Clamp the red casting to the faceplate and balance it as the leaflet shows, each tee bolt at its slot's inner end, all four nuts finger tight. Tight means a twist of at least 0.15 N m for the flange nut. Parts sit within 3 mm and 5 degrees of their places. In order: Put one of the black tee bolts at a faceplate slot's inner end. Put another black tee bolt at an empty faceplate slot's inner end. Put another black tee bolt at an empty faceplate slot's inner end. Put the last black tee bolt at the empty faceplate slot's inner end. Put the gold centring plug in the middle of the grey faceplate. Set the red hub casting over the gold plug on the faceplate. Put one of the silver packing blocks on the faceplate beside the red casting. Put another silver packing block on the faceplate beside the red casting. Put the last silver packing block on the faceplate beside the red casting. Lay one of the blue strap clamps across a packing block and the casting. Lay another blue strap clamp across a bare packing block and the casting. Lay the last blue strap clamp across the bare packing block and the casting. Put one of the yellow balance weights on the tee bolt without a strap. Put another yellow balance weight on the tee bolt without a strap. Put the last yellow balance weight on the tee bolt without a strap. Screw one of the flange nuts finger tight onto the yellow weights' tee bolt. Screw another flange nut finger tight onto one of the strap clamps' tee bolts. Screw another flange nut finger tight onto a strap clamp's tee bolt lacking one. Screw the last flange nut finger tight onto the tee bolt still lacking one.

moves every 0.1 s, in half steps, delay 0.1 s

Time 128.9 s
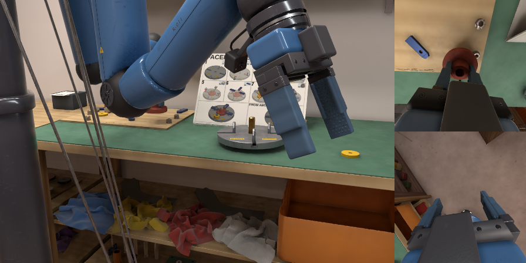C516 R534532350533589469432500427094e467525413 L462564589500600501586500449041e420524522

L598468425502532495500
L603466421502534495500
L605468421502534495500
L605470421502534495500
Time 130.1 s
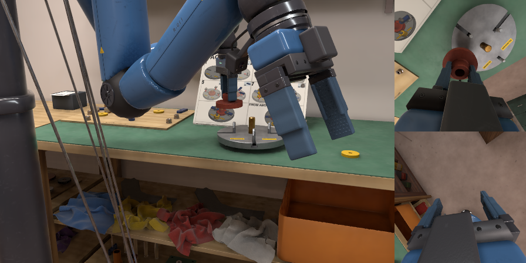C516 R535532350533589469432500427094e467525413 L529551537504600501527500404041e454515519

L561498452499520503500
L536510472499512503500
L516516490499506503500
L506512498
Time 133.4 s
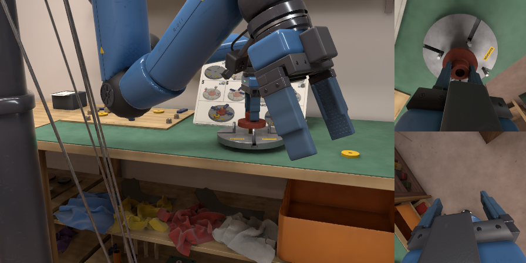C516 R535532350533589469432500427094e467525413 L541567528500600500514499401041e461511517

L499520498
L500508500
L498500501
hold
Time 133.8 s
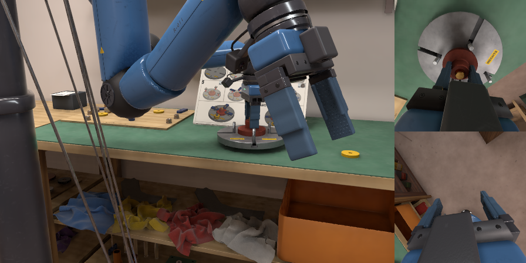C516 R535532350533589469432500427094e467525413 L541571528500600500514500401041e461511517

hold
hold
L499500498500500500514
L499500498500500500512
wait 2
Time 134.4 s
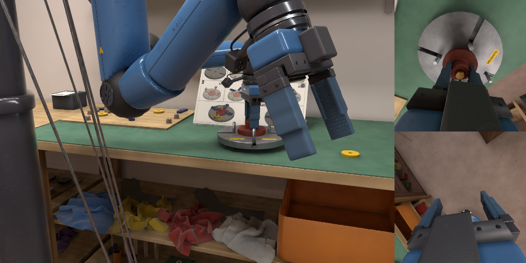C516 R534532350533589469432500427094e467525413 L541571528500600500514500401041e462510517

hold
hold
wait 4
L501500502
hold
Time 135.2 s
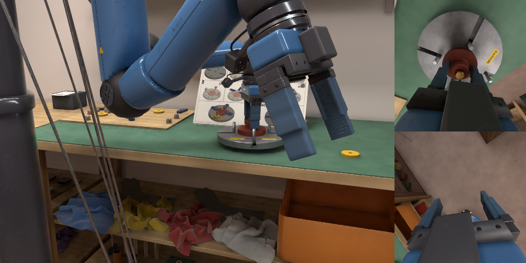C516 R534532350533589469432500427094e467525413 L541571528500600500514500401053e462510517

L500500500
hold
hold
L500482500
L498462501500500500487
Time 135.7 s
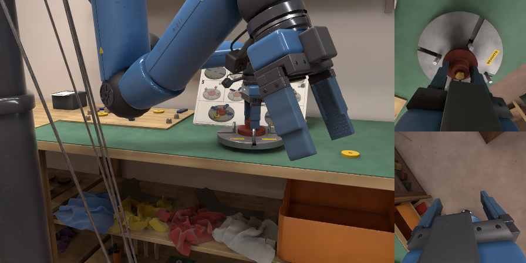C516 R534532350533589469432500427094e467525413 L541570528500600500514500401053e462510517

L495442504
L487434511500498500500
L467450527501492502500
L448476545501486502500
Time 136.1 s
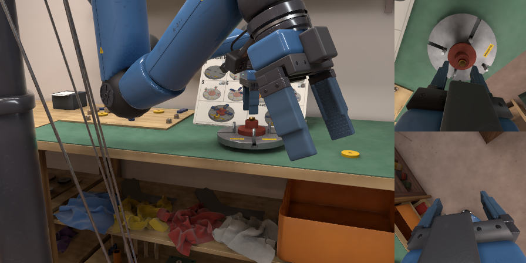C516 R534532349533589469432500427094e467525413 L537558531500600500517500401040e459512518

L435494556500484500500
L427502561500482500500
L417506571500480500500
L408506579501478502500
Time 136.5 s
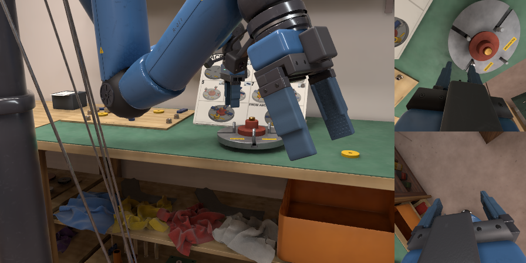C516 R534532350533589469432500427094e467525413 L521558545501600500530500405040e447518521

L403508583501476502500
L401508583501476502500
L400510586501476502500
L401510585500474500500
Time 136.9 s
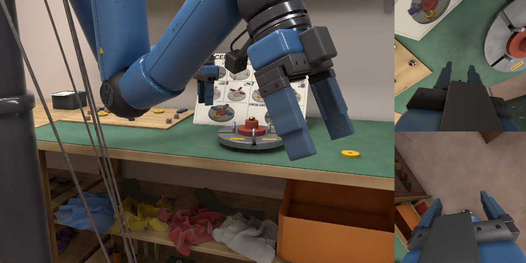C516 R534532350533589469432500427094e467525413 L499559563500600500547500412040e434522523

L400510586500474500500
L400512586501476502500
L401514585501476502500
L400514586501474502500
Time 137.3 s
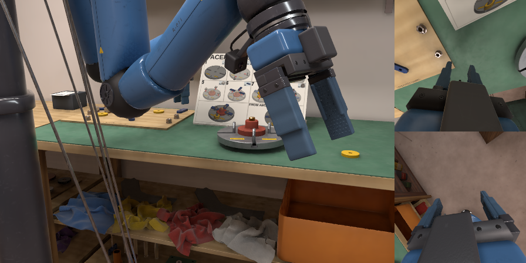C516 R534532350533589469432500427094e467525413 L477562582501600499563499423040e426523525

L400514586503474501500
L400516588503476501500
L402516587501476502500
L402516587501476502500
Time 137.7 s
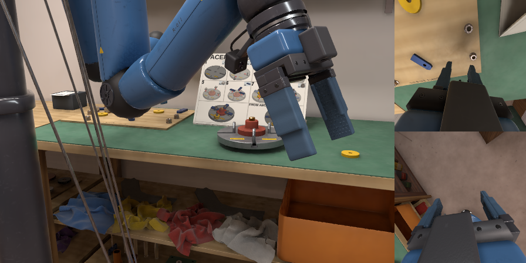C516 R534532350533589469432500427094e467525413 L455565601501600499577499436040e422522530

L400518588503476501500
L400518586501476502500
L400518588501474502500
L404518587503476501500
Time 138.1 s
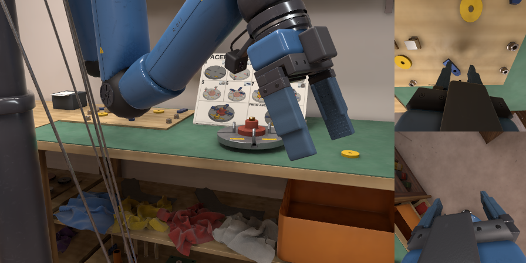C516 R534532350533589469432500427094e467525413 L433569620501600499588499452040e418519542

L413518577503478501500
L427514563501482502500
L444510550501486502500
L459506539503490501500
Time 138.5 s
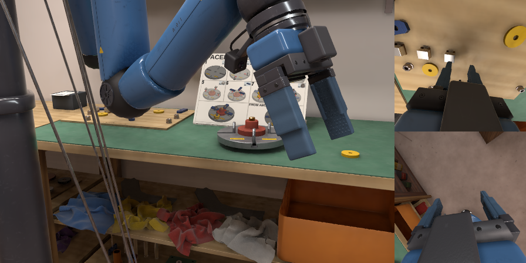C516 R534532350533589469432500427094e467525413 L417573634500600499594499465040e414513554

L478502521503494501500
L494500507
hold
hold
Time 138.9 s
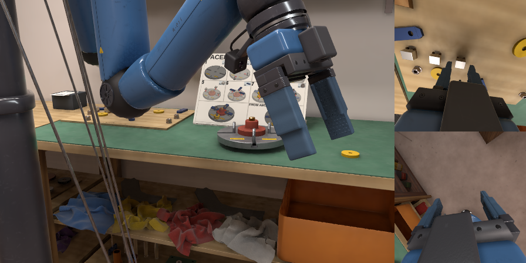C516 R534532350533589469432500427094e467525413 L414573636500600500594500467040e413512556

hold
L500506500
L500512500
L500522500
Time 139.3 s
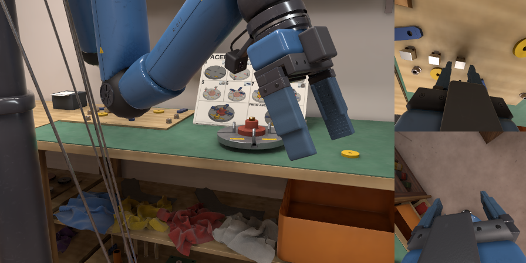C516 R534532350533589469432500427094e467525413 L414575636500600500594500467040e413512556

L501528502500502500500
L500524500
L500516500
hold
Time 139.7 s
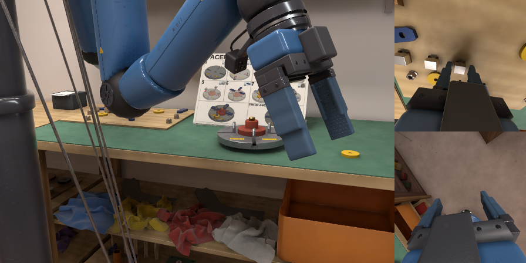C516 R534532350533589469432500427094e467525413 L414580637500600500594500466040e413512557

L500502500
L500500500500500500460
hold
hold
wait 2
